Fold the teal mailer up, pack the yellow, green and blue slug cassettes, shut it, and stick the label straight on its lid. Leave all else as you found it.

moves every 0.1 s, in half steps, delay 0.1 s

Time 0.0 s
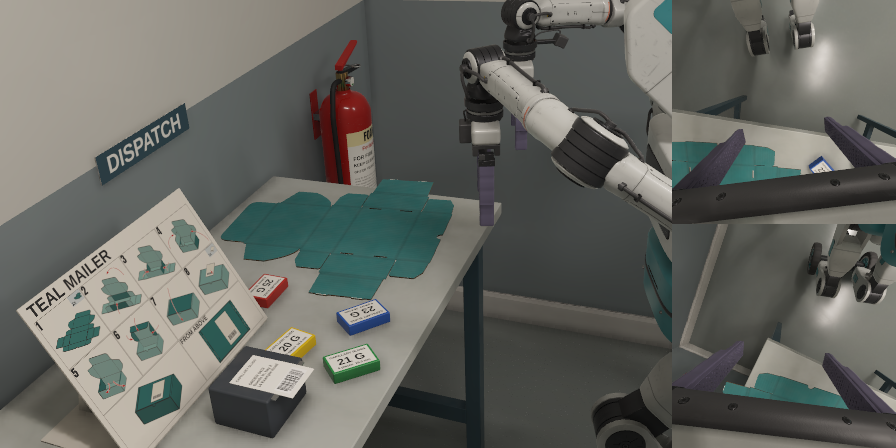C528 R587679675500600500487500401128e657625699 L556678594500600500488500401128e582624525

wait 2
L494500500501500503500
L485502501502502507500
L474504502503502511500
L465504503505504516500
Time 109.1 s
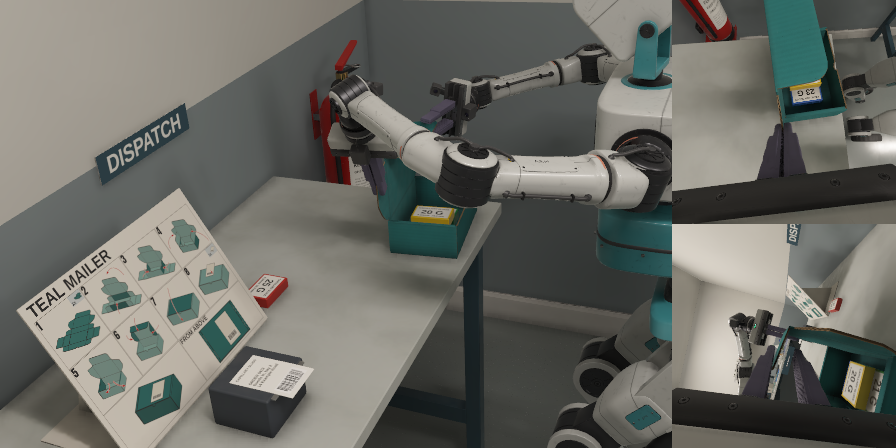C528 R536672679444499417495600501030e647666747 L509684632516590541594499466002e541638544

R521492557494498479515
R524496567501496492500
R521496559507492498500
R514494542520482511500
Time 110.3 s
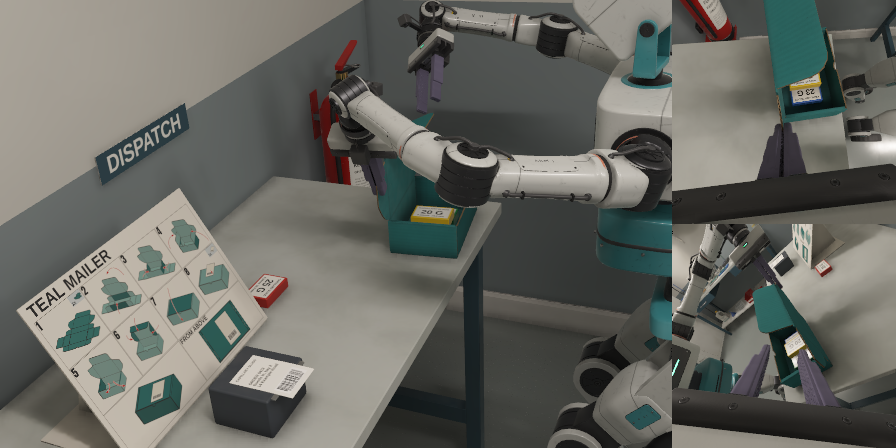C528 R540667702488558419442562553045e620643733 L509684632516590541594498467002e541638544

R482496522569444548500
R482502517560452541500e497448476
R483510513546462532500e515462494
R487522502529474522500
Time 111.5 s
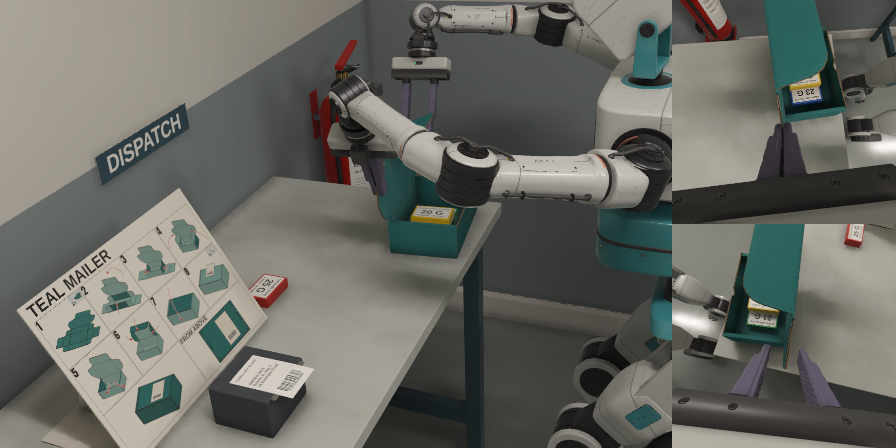C528 R533684700487590458406502534045e617634728 L509684632516590541594498466002e541638544

R502500501500500500460
R500500500500500500480
hold
hold
hold
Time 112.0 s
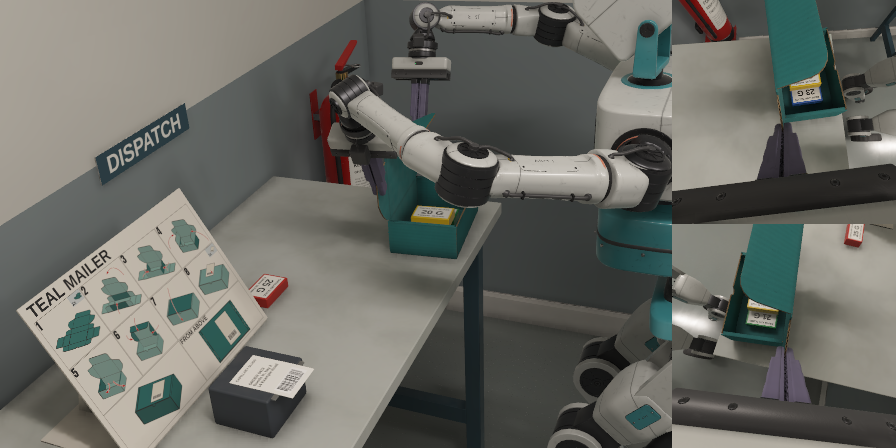C528 R534684700487590458406502534002e617634728 L509684632516590540594498466002e541638544

hold
R508500496499518502500 L507500498502482501500
R515500492501538503500 L516500495501462503500
R521500486501556503500e569474539 L525500495501444503500
R520500483500570500500e569460527 L525498500501430498500
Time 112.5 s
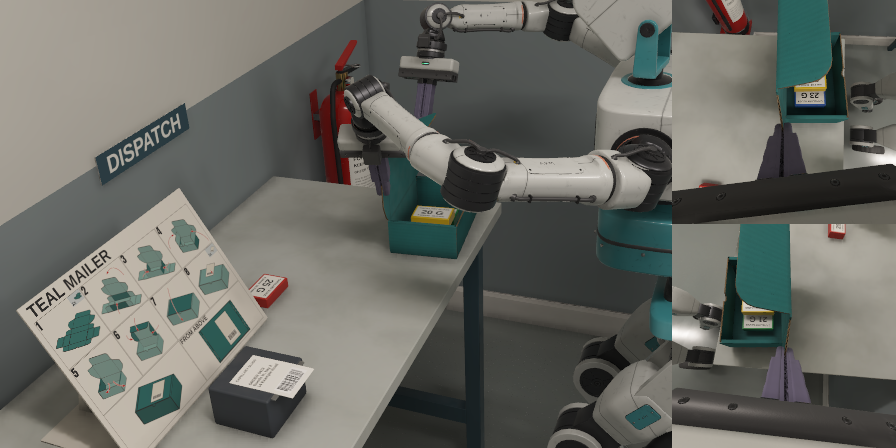C528 R536684699478590463414500552002e623632732 L511684631506590543599501485002e542638539

R517498480499580497500 L525498508499420497500
R513496479499586497500 L522496518499416497500
R504498482499586502500 L513496530502418501500
R494498487501586504500 L504498539503420503500
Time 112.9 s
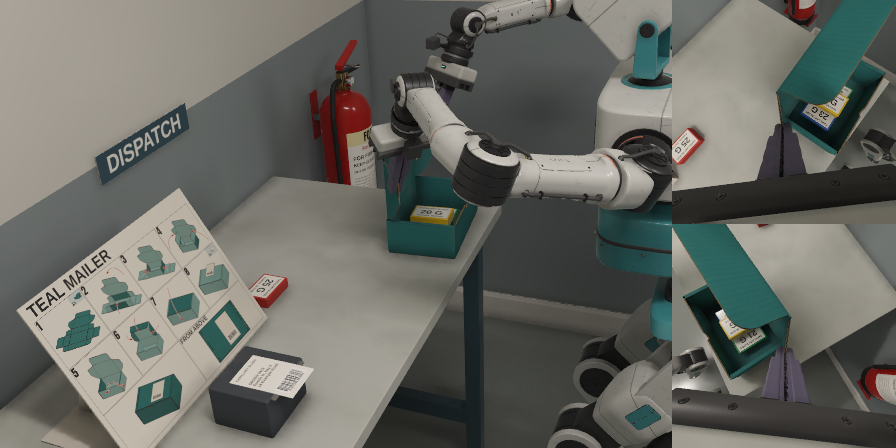C528 R539684695460590482460500592002e636622736 L516684633480590539590500544002e546633533

R484502493501584509500e483430442 L495500547506426508500e495450574
R478504495503582516500 L491504552509430511500
R479508499503574522500 L491508552515438518500
R478512503503564528500e464472444 L488512549520448523500
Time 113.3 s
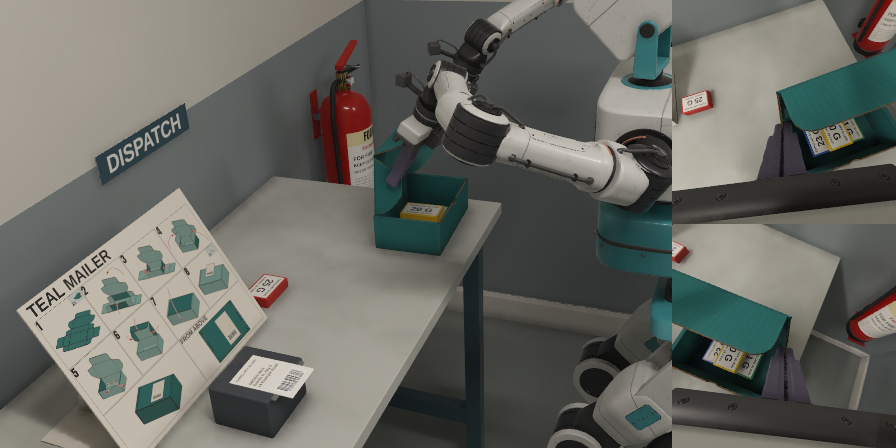C528 R536685694451586512522498598002e633608724 L515685643456586525552502585002e545623549

R484520511508546539500e469492467 L485520539523468533500
R490530518517524545500e473504481 L484528529524490544500
R496536518521510547500e464530501 L489532520522502547500
R496538518521506545500e448558512 L491536516521504547500
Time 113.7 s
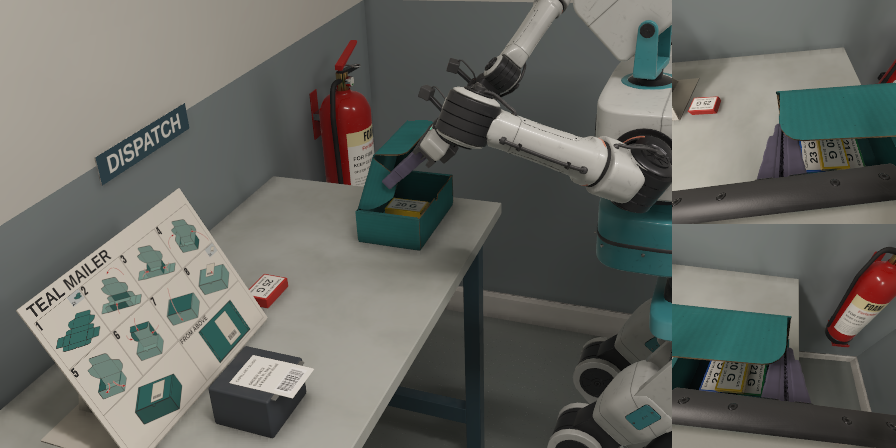C528 R534690696432565534547502588002e627604715 L513690651430565528535498594002e544621562

R496538513518506542500 L491534514520504542500
R498536508514504534500 L495532509516502535500
R497524503508502521500 L498522506510502520500
R497512501502502507500
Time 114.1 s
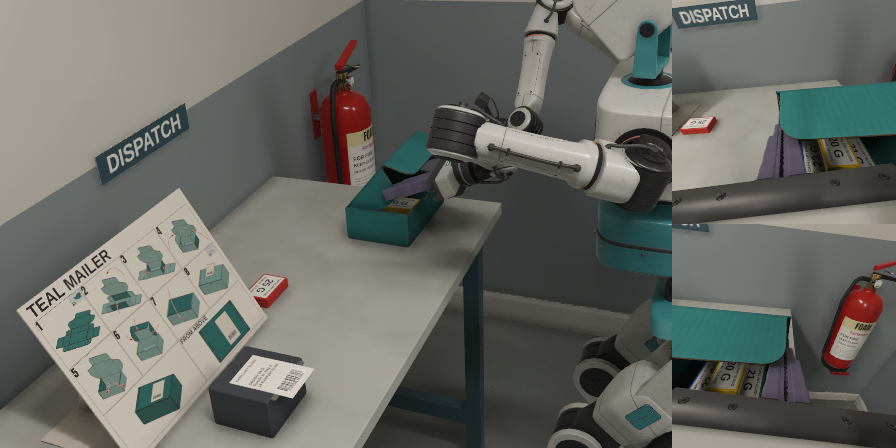C528 R534697697418537543548504588002e615617716 L512697653415537537538496592002e540631570

L499502504500500500500
hold
hold
R500502500500500500500
hold
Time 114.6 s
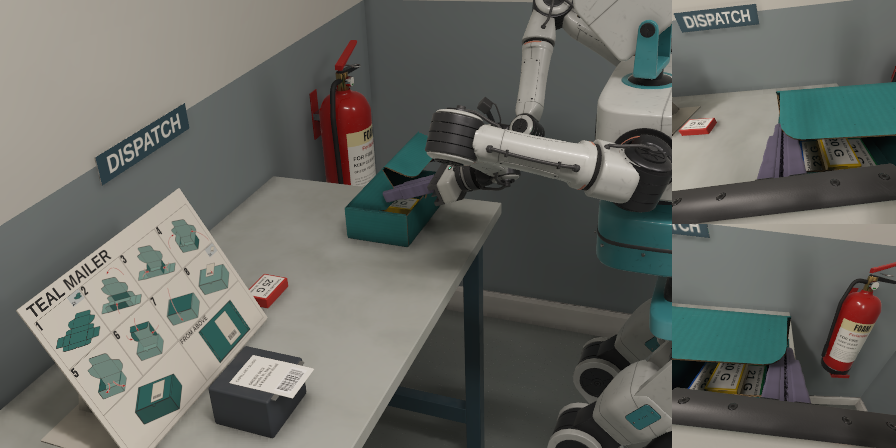C528 R534697697417535544548505587002e612620715 L512697653414535537538495592002e540633572

L497500503499502497500
R497500501
hold
R497502501500500500518
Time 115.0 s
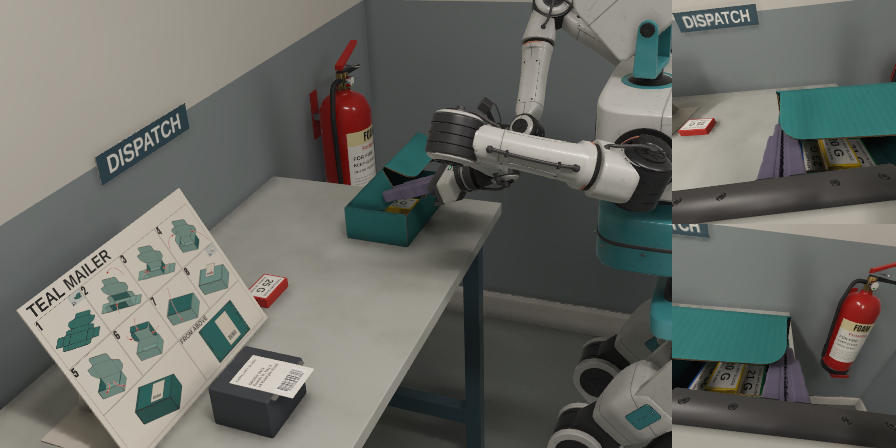C528 R534697697417535544549504587002e612620715 L512697653414535538539495592002e540633571

hold
hold
hold
hold
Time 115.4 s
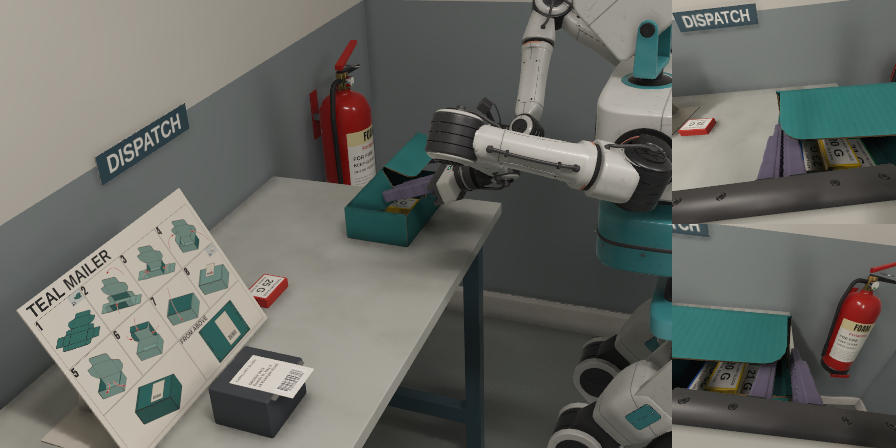C528 R533697697417535544549504587020e612620715 L512697653414535538539495592002e540633571

R500498500
R513494494498500499500
R533488483
R549482491497496495500 L499502502
R555484512496492488500e562476548
